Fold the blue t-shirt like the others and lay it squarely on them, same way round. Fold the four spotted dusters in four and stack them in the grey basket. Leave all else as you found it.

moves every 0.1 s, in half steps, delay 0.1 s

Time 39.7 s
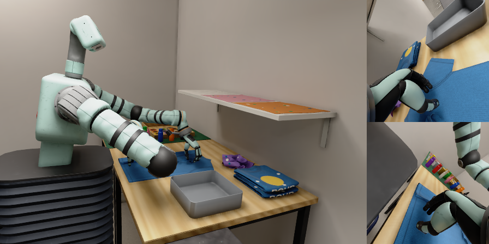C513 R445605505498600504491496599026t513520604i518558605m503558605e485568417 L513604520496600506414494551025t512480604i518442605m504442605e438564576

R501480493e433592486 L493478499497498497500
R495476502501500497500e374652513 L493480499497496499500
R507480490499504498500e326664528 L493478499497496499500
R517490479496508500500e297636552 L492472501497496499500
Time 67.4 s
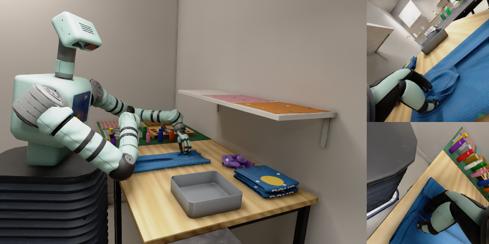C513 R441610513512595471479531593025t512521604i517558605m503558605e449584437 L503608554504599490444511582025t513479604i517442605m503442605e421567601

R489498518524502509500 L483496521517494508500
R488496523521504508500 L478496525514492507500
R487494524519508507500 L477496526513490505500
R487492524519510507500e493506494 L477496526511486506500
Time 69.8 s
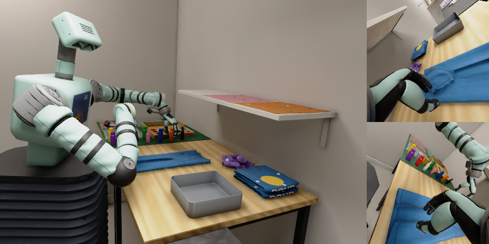C513 R446591509500600501524499597034t512516604i517563605m503563605e454581422 L486588558500600500415500552034t513484604i517437605m503437605e407545614

R514500467502518499500 L486498458499496498500
R518502461502524499500 L482500446499496498500
R521502458502526499500 L479502439499496498500
R522504455500528500500e485510463 L478502437499494498500
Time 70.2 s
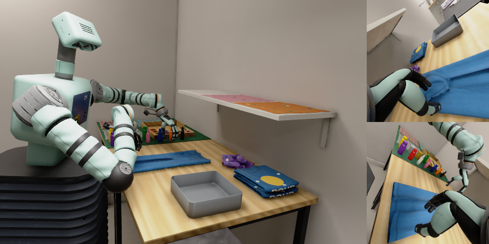C513 R450592500501600502541498591039t512514604i517565605m503566605e453582414 L482589547501600500413501549040t513487604i517435605m503435605e410548612

R522504455502528499500 L478502436499494498500
R521504453502526499500 L475504435499496498500
R521504453501526497500 L475506435497496499500
R523504454501528497500 L474506433497496497500e534546469
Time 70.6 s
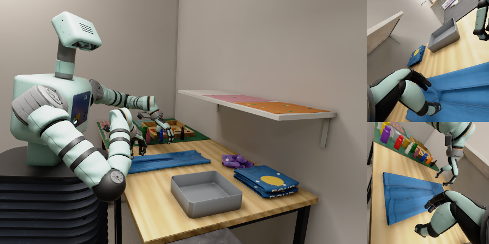C513 R455593492502600503557496582039t512513604i517565605m503566605e449584405 L478590534502600499411503546040t513487604i517435605m503435605e417555608

R523506454502528499500 L472506434498496496500e536550462
R523508453501528497500 L471510432499496498500
R523508453501526497500 L471512430499496498500
R523510453501526497500 L468516429499496498500
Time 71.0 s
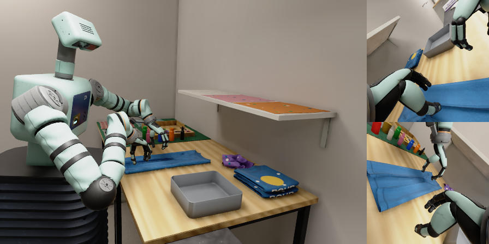C513 R460595482504600504573495568039t512513604i517565605m503566605e444585397 L472593520505600498410505543040t513487604i517435605m503435605e425566599

R523510454499526498500 L469516431
R523508459499524498500 L469516437499498498500
R518508466501520497500 L474514446499498498500
R511506475502514499500 L481508463499498498500
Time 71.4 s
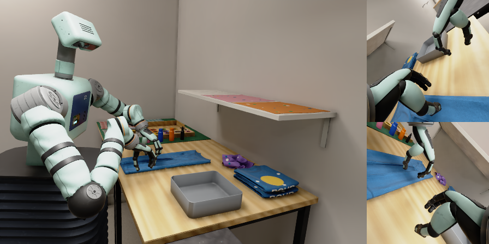C513 R465598472505600504584493554039t512513604i517565605m503566605e439586390 L466597506506600498409506541040t513487604i517435605m503435605e431576587

R506502484500510500500 L488504477
L493502490
hold
hold
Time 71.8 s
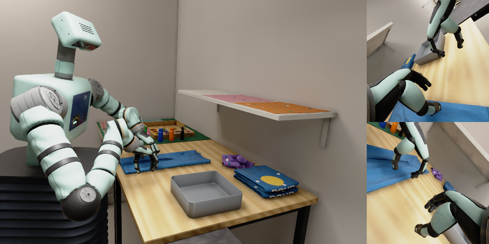C513 R466599470505600504586494550039t512513604i517565605m503566605e438586389 L464598503507600498409507541040t513487604i517435605m503435605e432578584

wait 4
R498496501 L498498501
hold
R498498501
R498498501
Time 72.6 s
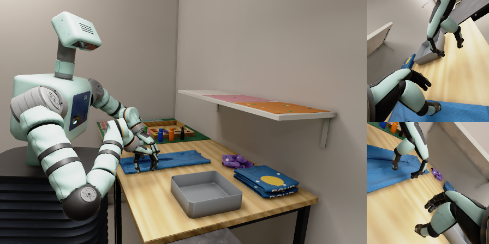C513 R466599471505600503586494550039t512513604i517565605m503566605e438586389 L465598503506600498409507541040t513487604i517435605m503435605e432578584

hold
B499500504
B496501516
B491502533
L495496502 B487503548
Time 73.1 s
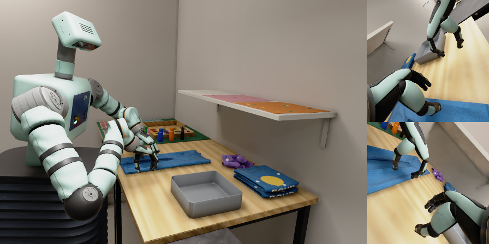C513 R466599474505600504584494553039t512513604i517565605m503566605e440586393 L463598506506600498408507537040t513487604i517435605m503435605e425578588

B485503558
B483503564
B483503564
B485503557
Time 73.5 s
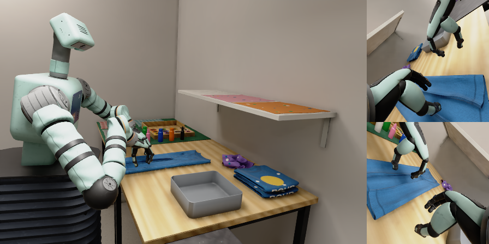C513 R458599492505600504573494568039t512513604i517565605m503566605e448586408 L449598523507600499402507520040t513487604i517435605m503435605e396578596

B488502546
B492502532
B496501516
hold
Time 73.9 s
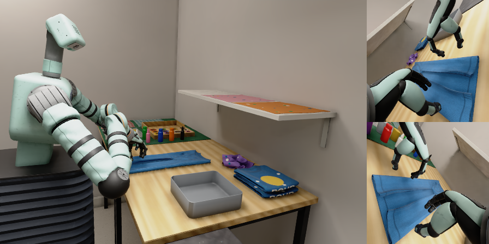C513 R451598503504600505564494576039t512513604i517565605m503566605e452586417 L439598533507600500401507508040t513487604i517435605m503435605e380578599

hold
hold
hold
hold
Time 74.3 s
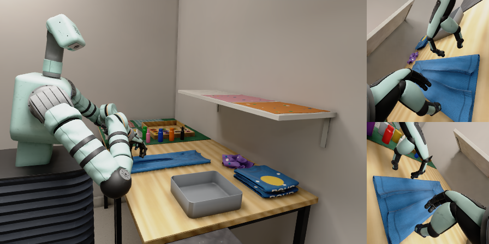C513 R452599503504600505564494576039t512513604i517565605m503566605e452586417 L439598533507600500401507508040t513487604i517435605m503435605e381578599

hold
hold
R495500498 L496500495
R490502498 L490502493
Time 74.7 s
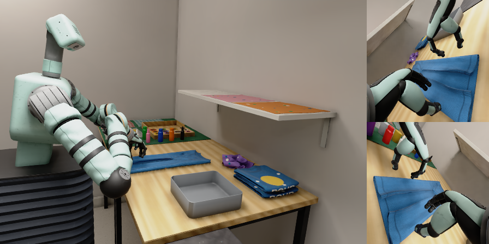C513 R451599503504600505564494576039t512513604i517565605m503566605e451586417 L439598533507600500401507508040t513487604i517435605m503435605e380578598

R484508498 L484508490500498500500
R477514497500502500500 L480514485500496500500
R472520497500504500500 L477522482500496500500
R472526497 L475526483500496500500
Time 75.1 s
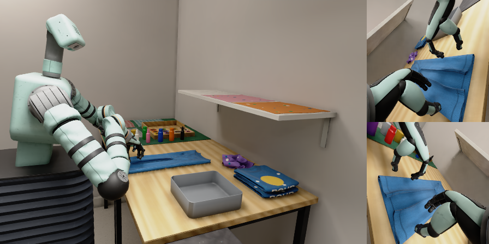C513 R447602502504600505565494576039t512513604i517565605m503566605e448589416 L435601530507600500400507506040t513487604i517435605m503435605e378582596

R479532496502502499500 L478532486500496500500
R485536496 L484536490
R489534496499502498500 L490534493500498500500
R493530499 L495530498
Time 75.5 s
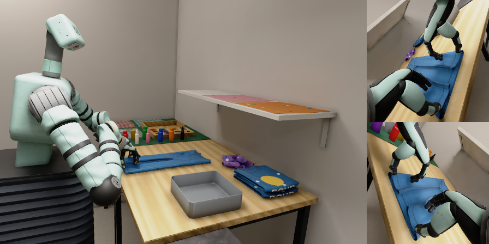C513 R443610502505600505566493574039t512513604i517565605m503566605e443592414 L431610527507600500400507503040t513487604i517435605m503435605e374587594

R496520500 L497522499
R499510498 L497510499
R499504498 L497504499
hold
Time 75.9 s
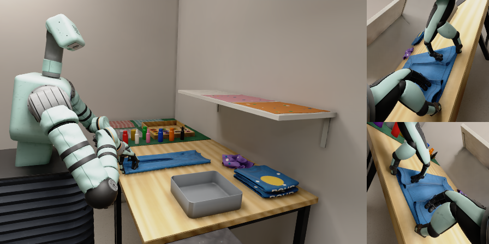C513 R443613502505600505567493574039t512514604i517565605m503566605e442592413 L431613527507600500400507503040t513487604i517435605m503435605e372587594

Lt500500501
Li501500500m501500501
Ri501500500m501499500
R500502500t500504500i500496500m500495500 L500504500t500496500i500504500m500504500
R501502502i500495500 L502504499t500495500i500505500m500505500
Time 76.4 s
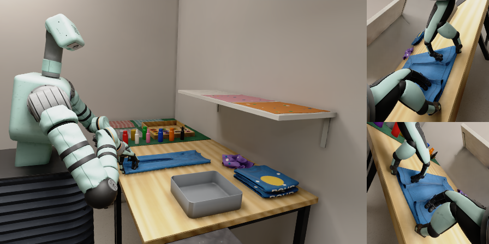C513 R443613502505600505567493574037t512514604i518564605m503564605e442592413 L431613527507600500400507503038t512486605i518436605m503436605e372587594

R504502505m500495500 L504504500i500505500m500505500
R504502505t500505500i500496500m500495500 L507504501i500505500m500505500
R504502505i500496500m500495500 L507504501t501494500i500505500m500505500
R505502506i500496500m500495500 L507504501i500505500m500505500
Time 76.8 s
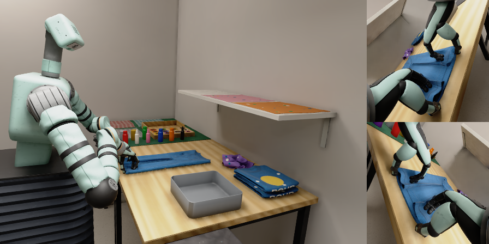C513 R444613503505600505567493574031t512516604i518559605m503559605e443592413 L432613527506600500400506503032t512486605i518441605m503441605e373587593

R505502506t500505500i500496500m500495500 L507504501t501494500i500505500m500505500
R504502505i500496500m500495500 L506504499t500493500i500505500m500505500
R504502505t501505500i500496500m500495500 L506504499t500493500i500505500m500505500
R504504505t501506500i500497500m500495500e509494500 L507504501t500492499i500506500m500505500
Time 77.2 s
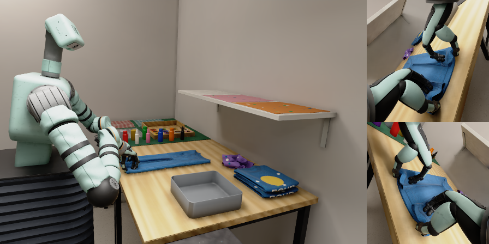C513 R445613504505600505567493574022t512518605i518553605m503552605e444592414 L434613527507600500400507503022t512482605i518447606m504447605e374587593

R504504505i500497501m500495500 L507504501t500491499i500506500m500505500
R504504505t500507500i500497501m500495500 L506504499i500506500m500505500
R504504505t500507499i500496500m500495500 L504504500t500495500i500506500m500505500
Rt500507500i500495500m500495500 Lt500495500i500506500m500504500
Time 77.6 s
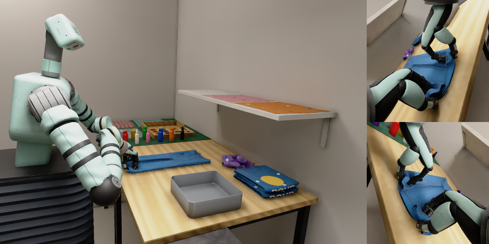C513 R445613505505600505567493574013t512523605i517548605m503548605e445591415 L435613527507600500400507503010t513475605i518453606m504453605e375587593

Rt500506500i500496500m500495500 Lt500494500i500506499m500505500
Rt500505500i500496500m500495500 Lt500493499i500501499m500505500
Rt500507500i500495500m500495500 Lt500492499m500505500
Rt500507500i500495500m501500500 Lt500493498i499505499m500502499
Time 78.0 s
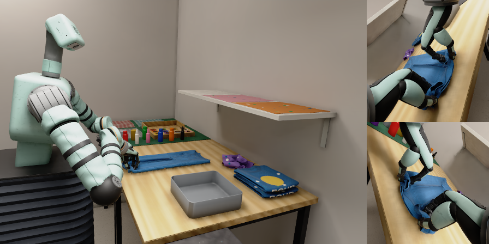C513 R446613505505600506567492574005t513527605i517544606m503544606e445591415 L435613527507600500400507503005t513472605i518454606m503456606e375587593

Rt500508499i500494499m500501500 Lt501481493i498514495m500505497
Rt500509498m500496499 Lt503470486i498522490m501510494
Rt502522492i499487495m500491497 Lt504466482i498524487m501511494
Rt503533484i497480490m501487494
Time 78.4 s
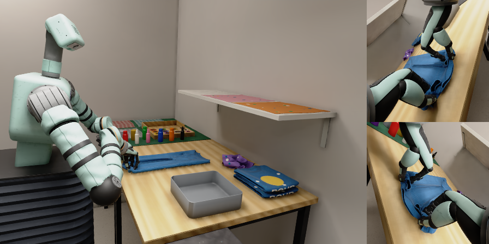C513 R446613505505600506567492574002t513528606i519542605m503543606e445591415 L435613527507600500400507503001t513470605i517456606m505457605e375587593

R499504498t504538479i496477487m502485492
Ri494479488
Rt504538480i496478488 Li497524487m498511494
Ri497478487
R504500498 L501500502e507492506
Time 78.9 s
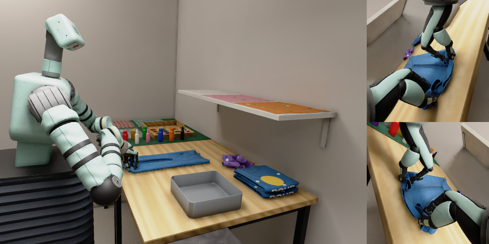C513 R446613505505600505567492574001t513529606i518541605m503543606e445591415 L435613527507600500400507503001t514470605i518456606m506457605e375587593

R506494499499500503500 L506494504
R514482502i497477487 L512482508
R522470505498500501500m502486492 L518470511501500502500
R526460508498500501500 L524462513
